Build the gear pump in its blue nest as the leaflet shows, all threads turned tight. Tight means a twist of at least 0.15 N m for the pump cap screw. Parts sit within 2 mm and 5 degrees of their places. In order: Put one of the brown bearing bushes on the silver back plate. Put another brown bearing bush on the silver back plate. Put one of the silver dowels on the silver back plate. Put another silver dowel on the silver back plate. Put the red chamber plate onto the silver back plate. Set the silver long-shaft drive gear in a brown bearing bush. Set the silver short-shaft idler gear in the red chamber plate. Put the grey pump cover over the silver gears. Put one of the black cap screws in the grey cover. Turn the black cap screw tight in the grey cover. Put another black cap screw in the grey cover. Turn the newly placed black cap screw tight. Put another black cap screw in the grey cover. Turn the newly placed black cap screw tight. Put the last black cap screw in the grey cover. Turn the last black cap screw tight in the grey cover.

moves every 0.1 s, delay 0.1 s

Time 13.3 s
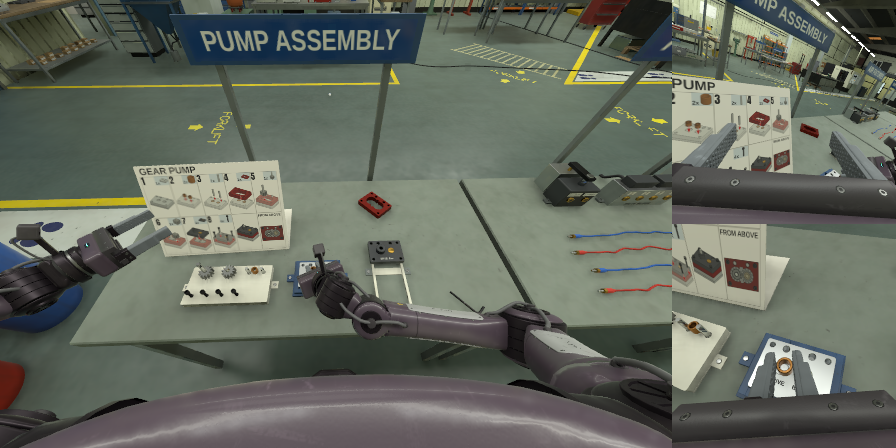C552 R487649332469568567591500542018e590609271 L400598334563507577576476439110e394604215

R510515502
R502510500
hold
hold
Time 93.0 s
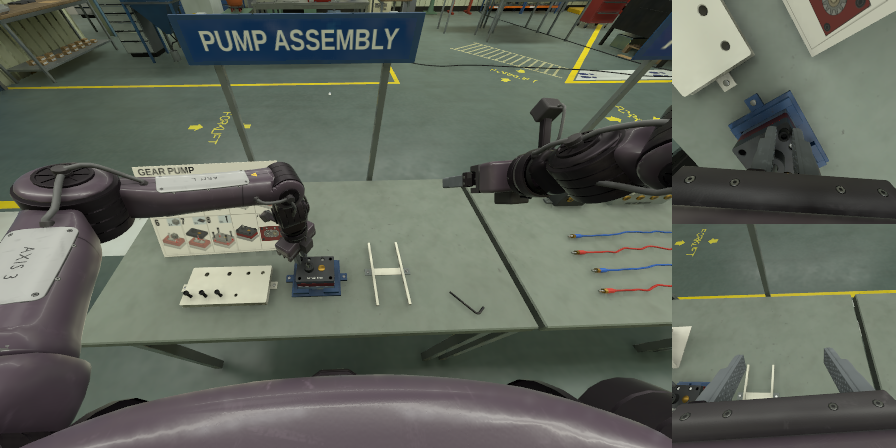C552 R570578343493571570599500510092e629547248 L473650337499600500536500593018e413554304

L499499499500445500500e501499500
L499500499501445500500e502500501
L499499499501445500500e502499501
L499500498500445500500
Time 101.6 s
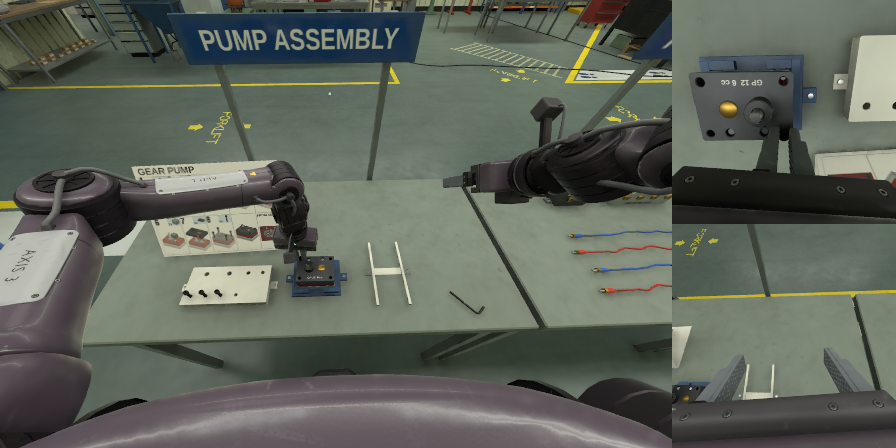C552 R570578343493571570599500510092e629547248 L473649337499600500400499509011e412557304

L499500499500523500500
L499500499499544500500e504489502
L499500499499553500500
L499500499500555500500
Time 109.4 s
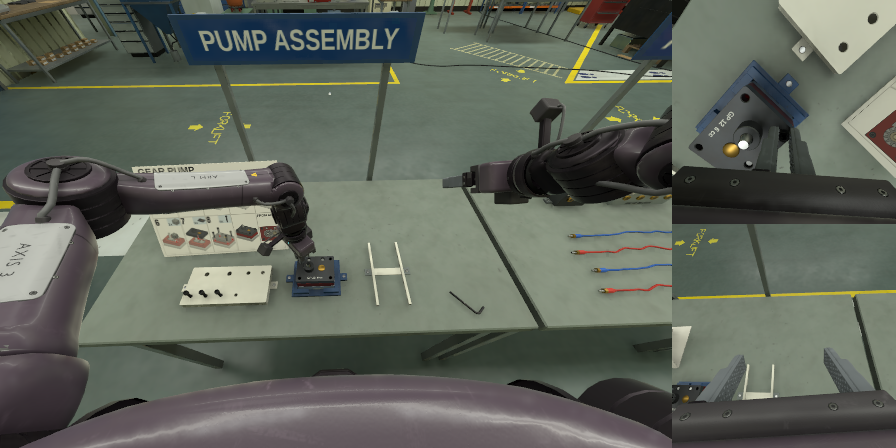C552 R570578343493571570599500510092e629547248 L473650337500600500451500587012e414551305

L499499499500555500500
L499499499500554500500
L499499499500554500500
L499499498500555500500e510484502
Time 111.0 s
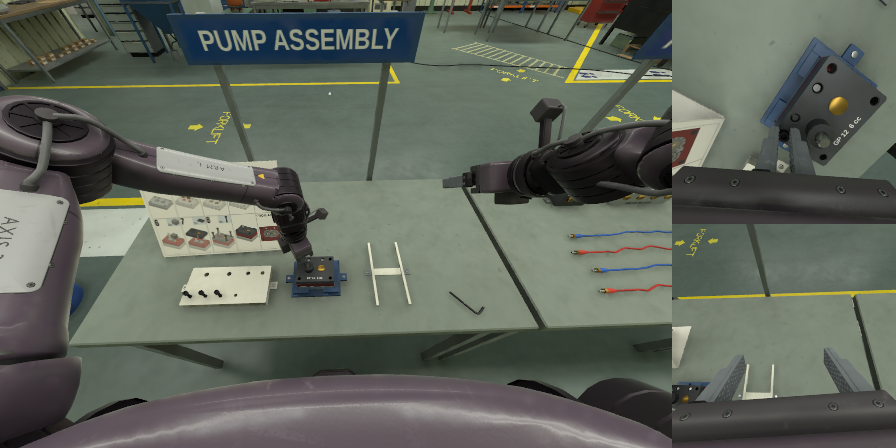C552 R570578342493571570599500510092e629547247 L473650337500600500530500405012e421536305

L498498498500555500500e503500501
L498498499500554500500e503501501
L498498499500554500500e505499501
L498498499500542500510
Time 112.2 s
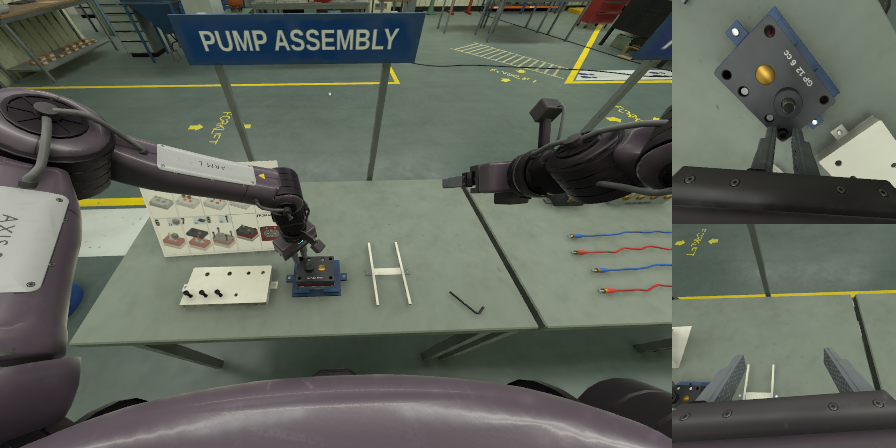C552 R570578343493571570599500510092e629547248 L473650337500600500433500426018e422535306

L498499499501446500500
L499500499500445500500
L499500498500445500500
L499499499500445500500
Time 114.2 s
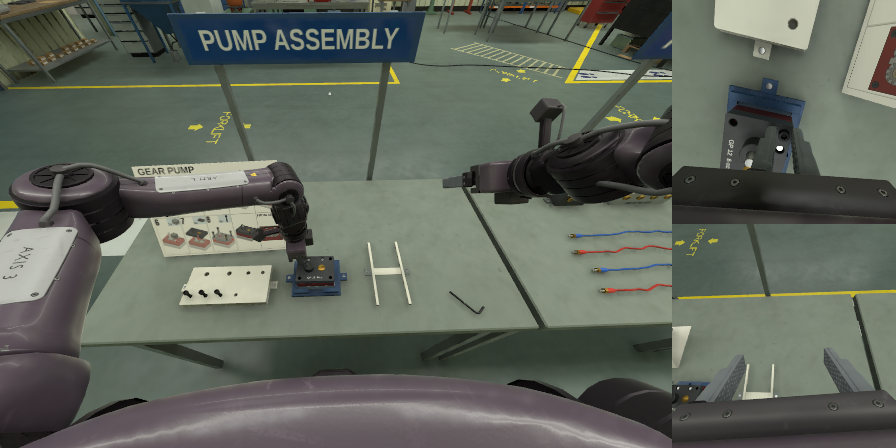C552 R570579343493571570599500510092e629547248 L473650337499600500464500593018e413555304

L499500499500445500500e501500500
L499500499500446500500
L499500498500445500500e499508499
L499499499501457500500
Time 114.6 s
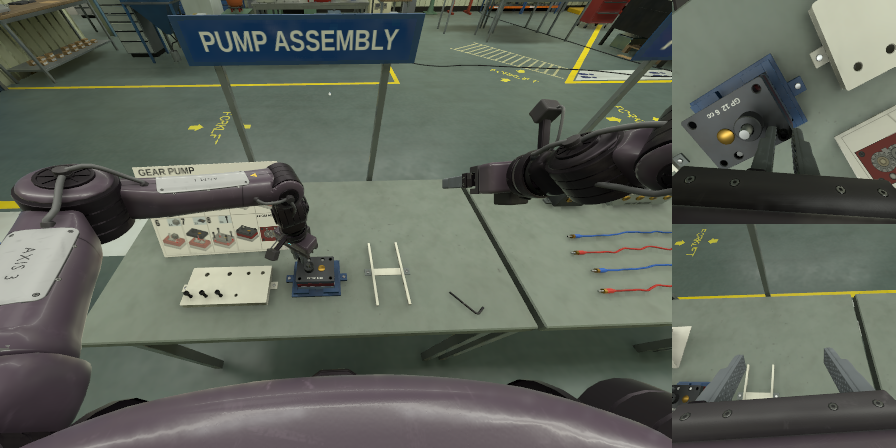C552 R570579343493571570599500510092e629547248 L473650338499600500407500536018e412557304

L499499499500480500500
hold
hold
L500499498501500500482
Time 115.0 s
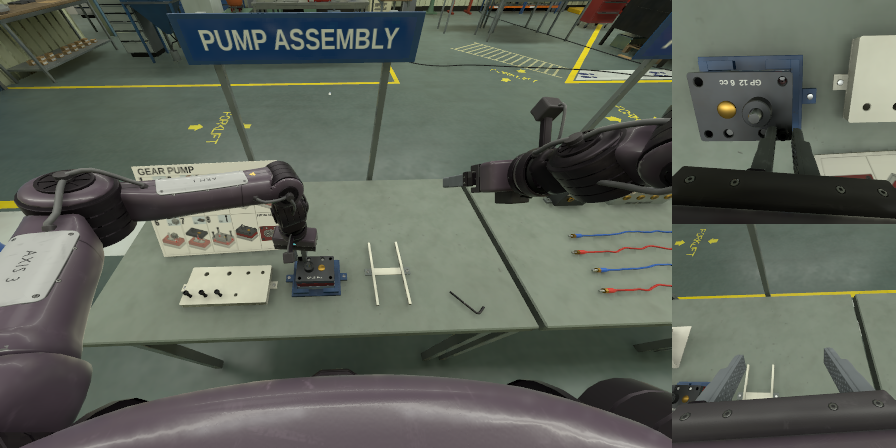C552 R570578343493571570599500510092e629547248 L473650337499600500400499508018e412557304

hold
L499499499
hold
hold
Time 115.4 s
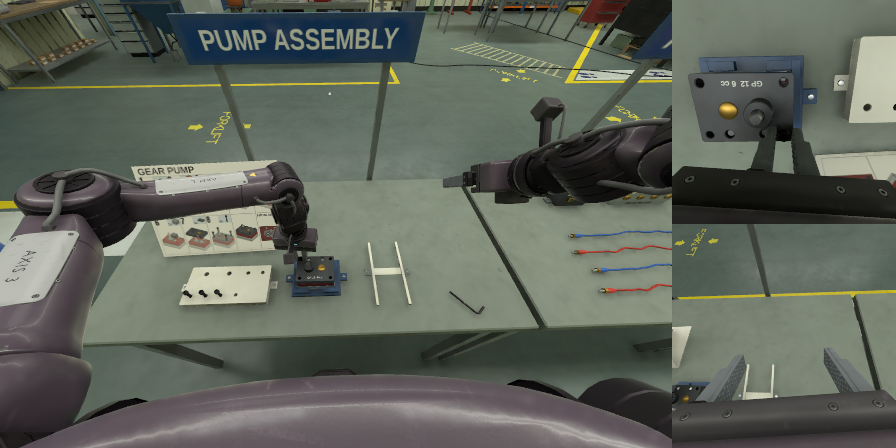C552 R570578343493571570599500510092e629547248 L473650337499600500400499508013e412557304

hold
L499500499500504500500
L499500499500523500500e505490503
L499500499500543500500e507481505
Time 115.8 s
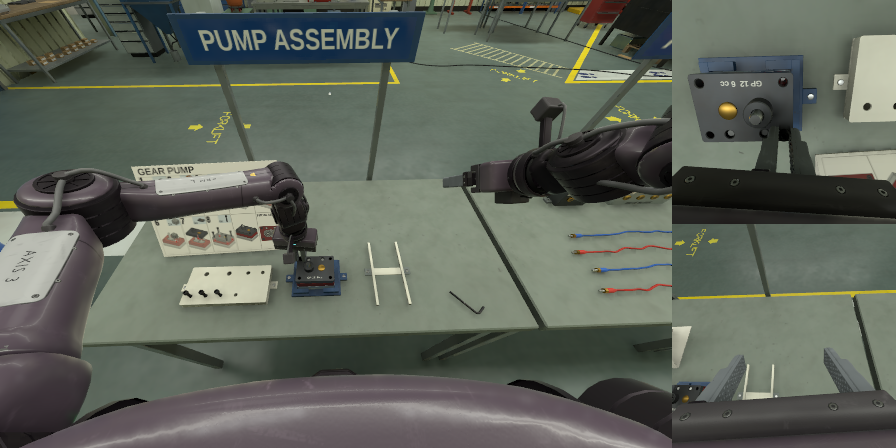C552 R570578343493571570599500510092e629547248 L473650337499600500401499515012e413555304

L499499499500552500500
L499499499499554500500
L499499499499554500500e508485503
L499499499500554500500
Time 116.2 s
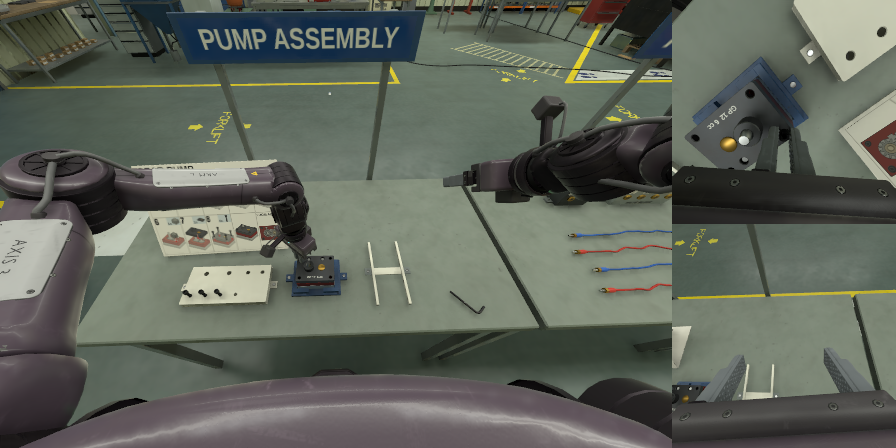C552 R570578343493571570599500510092e629546248 L473649337499600500441500581012e415548305

L499499499501554500500
L500499499500553500500
L500499499500553500500
L500499498500554500500
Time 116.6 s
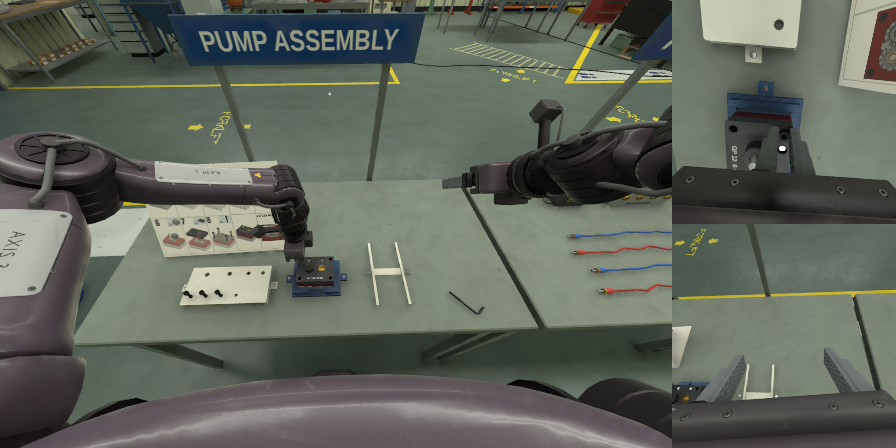C552 R570579343493571570599500510092e629547248 L473650337499600500518500598012e417544306

L500499498500554500500
L500499498500554500500
L500499498500554500500e510486501
L500498498499554500500
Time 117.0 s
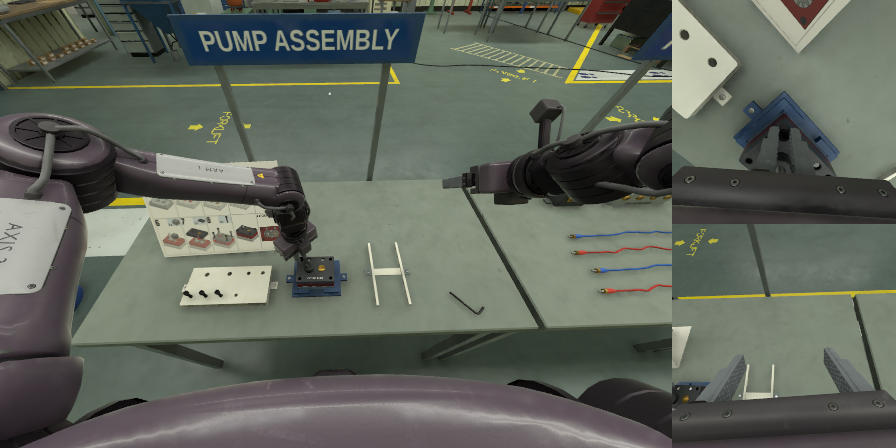C552 R570579343493571570599500510092e629547247 L473650337499600501585500553012e420538306

L499498498499554500500e506496501
L499498498500553500500e501500500
L499498498500553500500e499502500
L499498498500554500500
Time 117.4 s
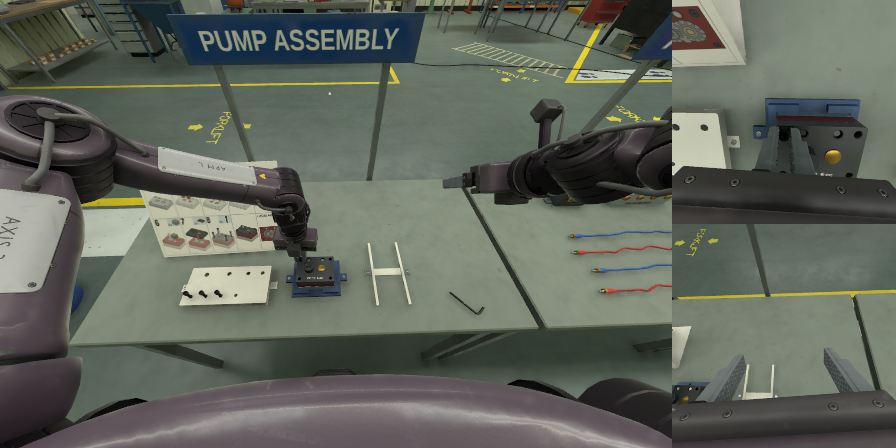C552 R570578342493571570599500510092e629547247 L473650337499600500597501475012e421536305

L499498498500554500500e503500501
L500498499500553500500e500503501
L500498499499554500500e501503501
L500498498499554500500e499501500
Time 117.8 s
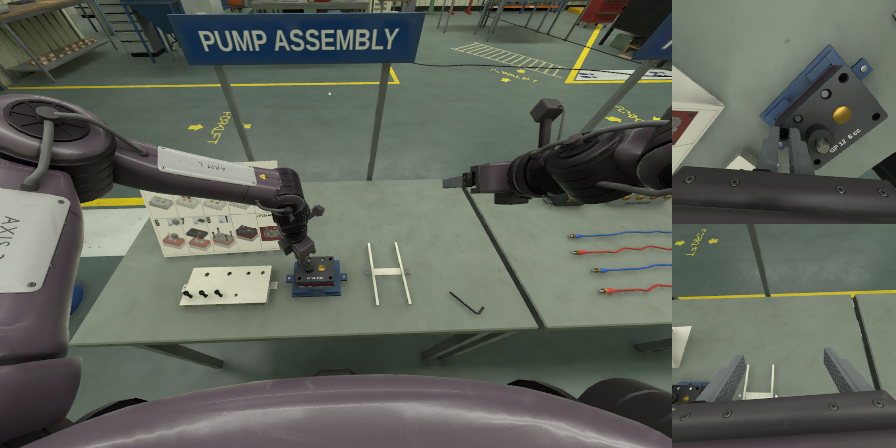C552 R570579342493571570599500510092e629547247 L473650337499600500548501412011e422536306

L500498498500555500500e499502500
L500498498500551500500
L499498498500531500500e504499501
L499498498500511500500
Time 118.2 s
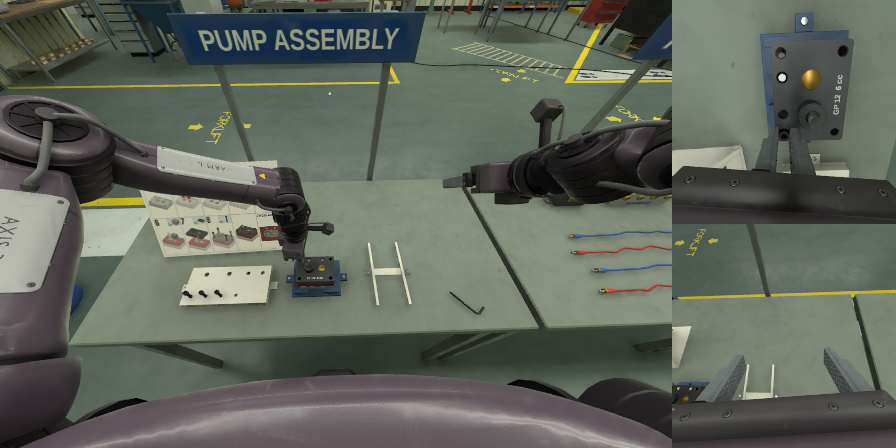C552 R570578342493571570599500510092e629547247 L473650337499600500475500403012e422536306

hold
hold
L499499498500523500500e499502500
L499499498500543500500
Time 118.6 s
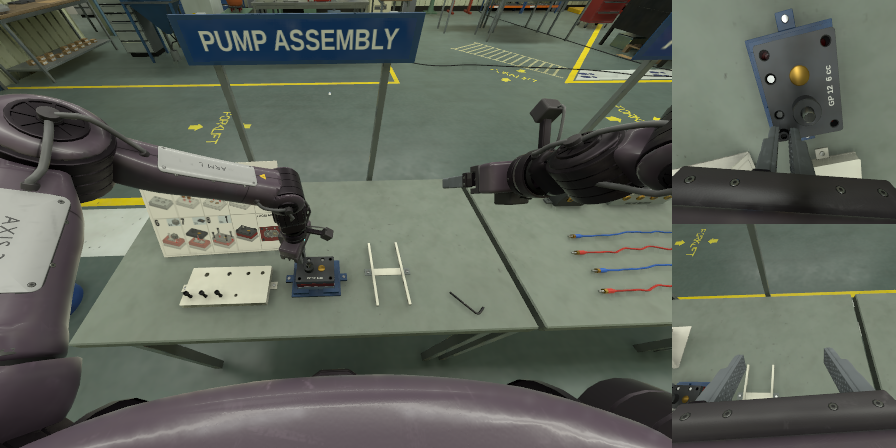C552 R570579342493571570599500510092e629547247 L473650337499600500467500406011e421536306

L499499499500531500500
L499499499
hold
hold
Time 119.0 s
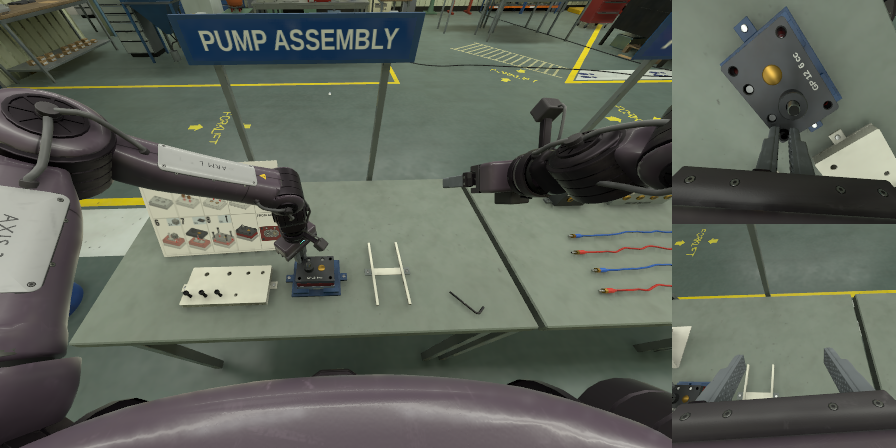C552 R570578343493571570599500510092e629547248 L473650337499600500435500424011e422535306

L499499499500501500510
L499499499500501500508
hold
hold
hold
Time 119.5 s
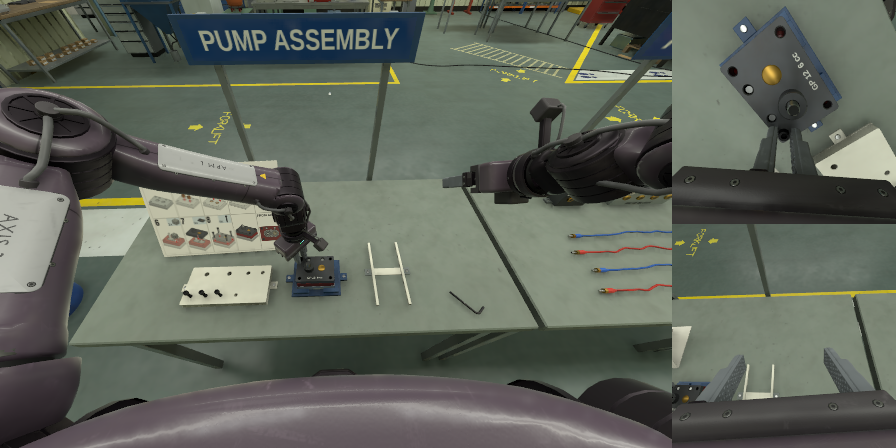C552 R570578343493571570599500510092e629547248 L473650337499600500435500424021e422534306

hold
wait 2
L497491498
L493484496500497500513
L488485494500483500500
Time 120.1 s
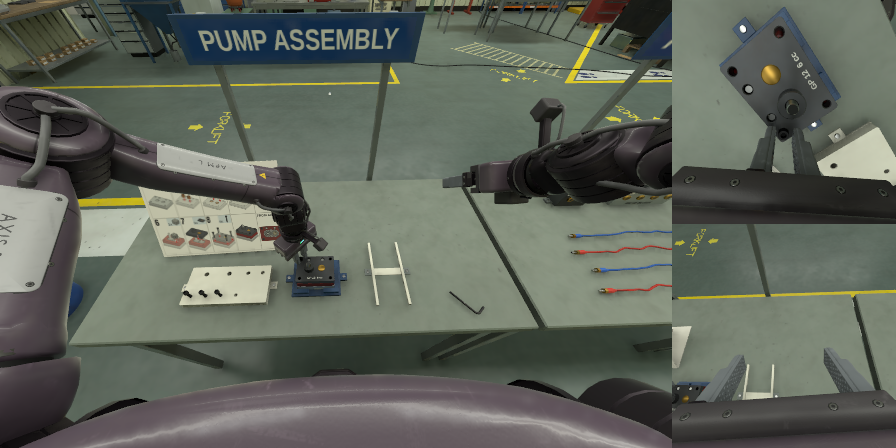C552 R570578343493571570599500510092e629547248 L472647337499600500435500424019e420532305

L483490493500468499500
L479494492500456499500
L478496491500449500500
L477498490500446500500
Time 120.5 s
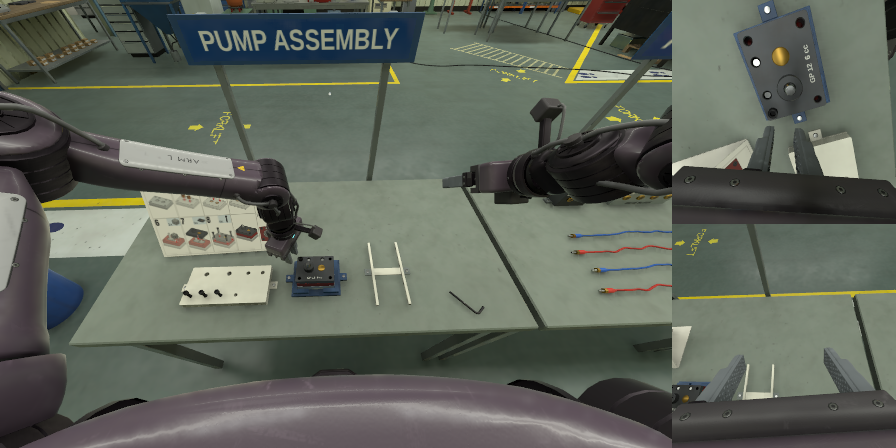C552 R570578343493571570599500510092e629547248 L465643334500600500483500402032e409534301

L476500489500445500500
L475500489500445500500
L474500489500445500500
L473500489500445500500e477508484
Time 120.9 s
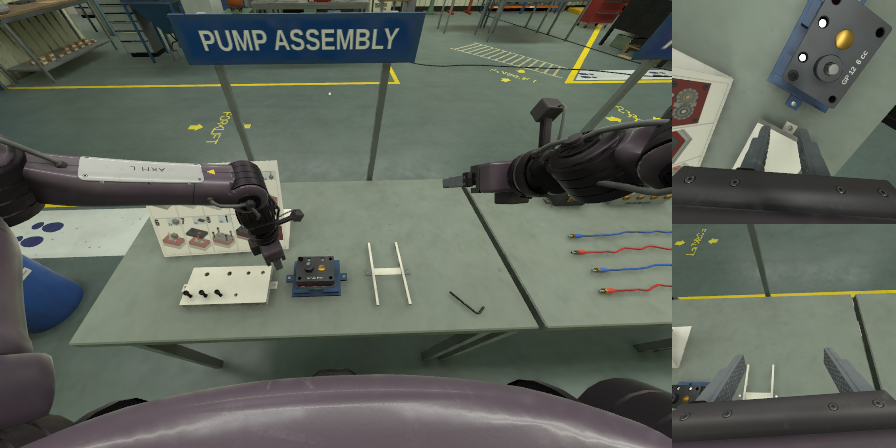C552 R570578343492571570599500510092e629547248 L455643330500600500561500421032e397540295

L473500489500445500500e480507484
L474500489500445500500e479508482
L475500489500445500500e481509482
L474500489500445500500e482508481
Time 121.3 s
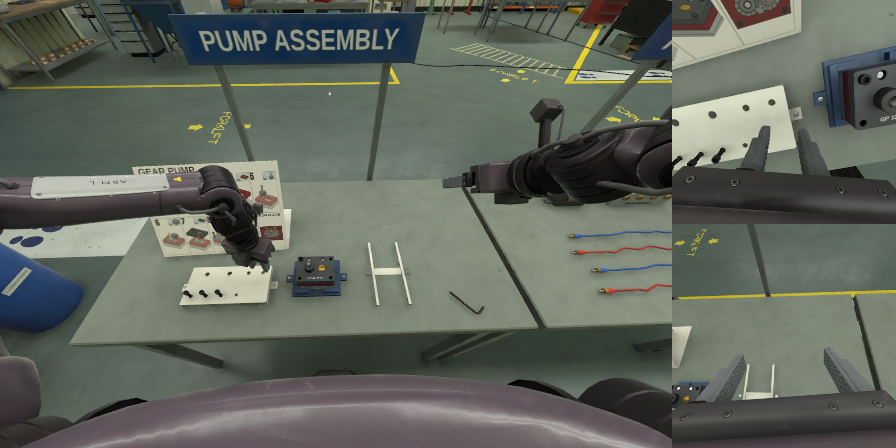C552 R570578343493571570599500510092e629547248 L443644326500600500600500493032e388543286

L474500489500445500500e481507479
L474500489500445500500e485508480
L474500488500445500500e485505479
L474500489500445500500
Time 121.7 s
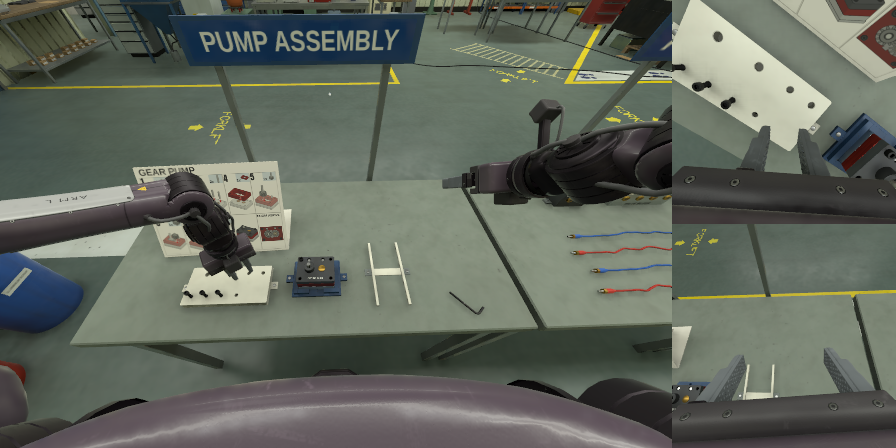C552 R570578343493571570599500510092e629546248 L432644322500600500572500570032e379546276

L475500490500445500500
L477502489499446500500
L479501491500447500500
L480504491500452501500
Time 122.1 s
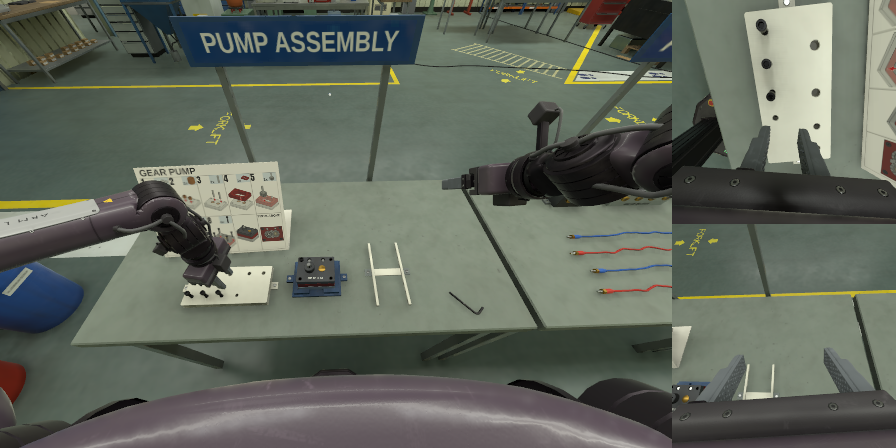C552 R570579343493571570599500510092e629547248 L423645318500600500506500600032e375549269

L482508492500461500500
L488513494500478500500
L494515497500493500500
L498510499500499500500
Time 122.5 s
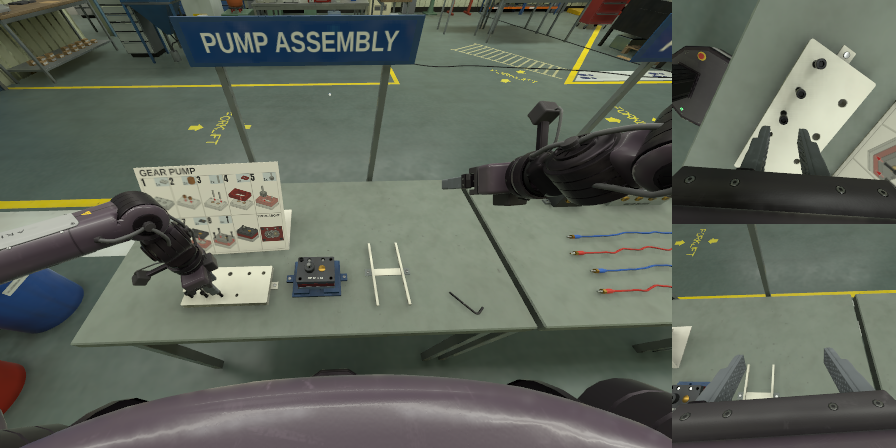C552 R570579343493571570599500510092e630547248 L415650315500600500451500587032e372552263

hold
hold
R500499498
hold
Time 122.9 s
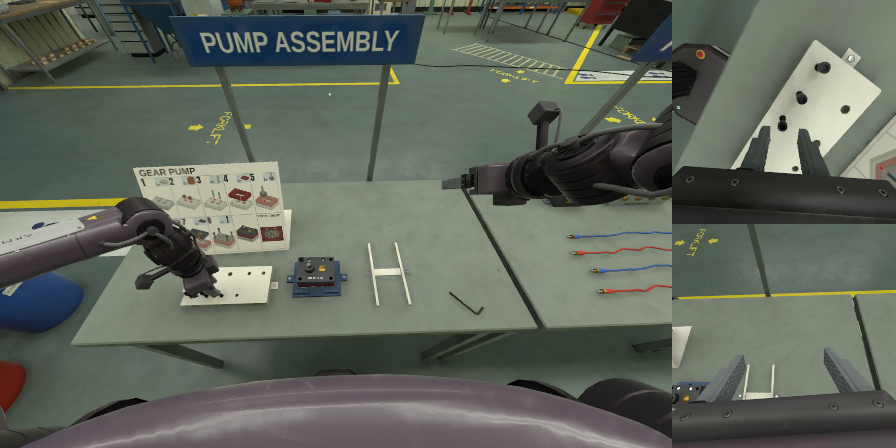C552 R570579343493571570599500510092e629547248 L414652315500600500451500587032e372553262

hold
hold
L501499499
hold
hold
